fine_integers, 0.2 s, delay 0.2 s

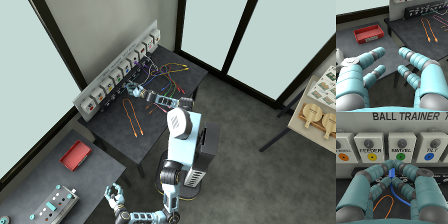R 524 -366 246, 90 -36 -26, -37 -93 1, 0, tips 19 -3 130, 19 7 131, -19 6 131, -19 -9 131. L 403 362 253, 59 -69 -42, -76 -65 0, 22, tips 19 19 131, 19 -19 131, -19 -19 131, -19 19 131. Base. Camera 63 518 1731, 8 -45 -89, -98 -22 3
52407,-36559,24565,22784,-4353,17497,0,1856,-259,13004,1857,702,13059,-1857,636,13058,-1857,-919,13149,40317,36201,25289,21109,-9753,13422,2204,1857,1903,13092,1857,-1920,13093,-1857,-1938,13106,-1857,1903,13113,0,0,0

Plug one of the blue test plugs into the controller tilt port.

52266,-37018,24444,22809,-4380,17513,0,1856,1805,11711,1857,-2428,10901,-1857,-2510,10895,-1857,2518,10797,40177,35717,25510,21134,-9791,13436,2228,1857,1948,13093,1857,-1951,13099,-1857,-1933,13110,-1857,1951,13124,-73,-54,13
